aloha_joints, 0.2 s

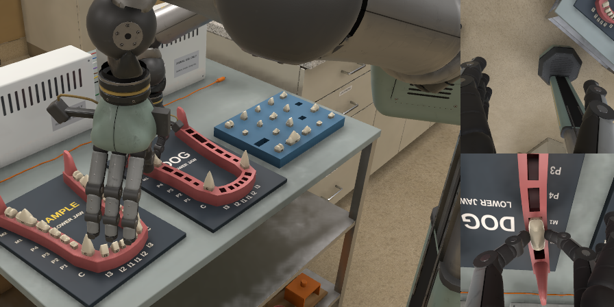R joints 63 31 -91 57 -66 -10 45, 578 -274 62, -2 2 -100, 36 93 1, 17, tips 0 -18 145, 23 89 139, 0 17 146, -23 89 139. L joints 133 60 -128 126 -78 17 -119, 425 318 402, 0 0 -100, 0 -100 0, 126, tips 0 76 145, 23 -74 147, 0 -74 147, -23 -74 147. Torso joints 902. Base. Camera 203 929 882, 13 -83 -54, -98 -18 5
[2.327, 1.043, -2.242, 2.197, -1.367, 0.290, -2.081, 1.00, 0.000, 0.076, 0.145, 0.023, -0.074, 0.147, 0.000, -0.074, 0.147, -0.023, -0.074, 0.147, 1.105, 0.540, -1.583, 0.996, -1.147, -0.167, 0.789, 0.14, 0.000, -0.018, 0.145, 0.023, 0.089, 0.139, 0.000, 0.017, 0.146, -0.023, 0.089, 0.139, 0.902, 0.000, 0.000, 0.000]

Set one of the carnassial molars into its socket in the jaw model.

[2.326, 1.042, -2.242, 2.196, -1.366, 0.290, -2.081, 1.00, 0.000, 0.076, 0.145, 0.023, -0.074, 0.147, 0.000, -0.074, 0.147, -0.023, -0.074, 0.147, 1.105, 0.540, -1.583, 0.994, -1.147, -0.166, 0.788, 0.14, 0.000, -0.019, 0.145, 0.023, 0.089, 0.139, 0.000, 0.017, 0.146, -0.023, 0.089, 0.139, 0.902, 0.000, 0.000, 0.000]
